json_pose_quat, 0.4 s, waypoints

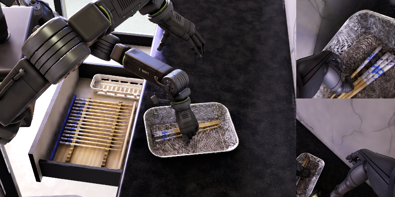R 508 -34 659, -1 0 -100, 98 -17 -1, 81, tips 13 -10 103, 18 89 104, 3 90 105, -11 90 102, -24 88 86. L 563 53 212, 14 16 -98, -24 96 13, 13, tips 14 -22 91, 14 -58 92, 5 -36 62, -8 -34 55, -18 -33 50. Base. Camera 371 -892 1362, 5 70 -71, 100 -6 1
{"right": {"position": [0.508, -0.034, 0.659], "rotation": [0.002, -0.766, -0.642, 0.002], "gripper": 0.081, "thumb": [0.013, -0.010, 0.103], "index": [0.018, 0.089, 0.104], "middle": [0.003, 0.090, 0.105], "ring": [-0.011, 0.090, 0.102], "little": [-0.024, 0.088, 0.086]}, "left": {"position": [0.563, 0.053, 0.212], "rotation": [0.080, -0.115, 0.987, 0.073], "gripper": 0.013, "thumb": [0.014, -0.022, 0.091], "index": [0.014, -0.058, 0.092], "middle": [0.005, -0.036, 0.062], "ring": [-0.008, -0.034, 0.055], "little": [-0.018, -0.033, 0.050]}, "base": [0.000, 0.000, 0.000]}

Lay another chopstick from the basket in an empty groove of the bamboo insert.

{"right": {"position": [0.508, -0.035, 0.659]}, "left": {"position": [0.564, 0.050, 0.199], "rotation": [0.081, -0.112, 0.987, 0.078], "gripper": 0.016, "thumb": [0.014, -0.020, 0.091], "index": [0.014, -0.059, 0.092], "little": [-0.017, -0.033, 0.049]}}
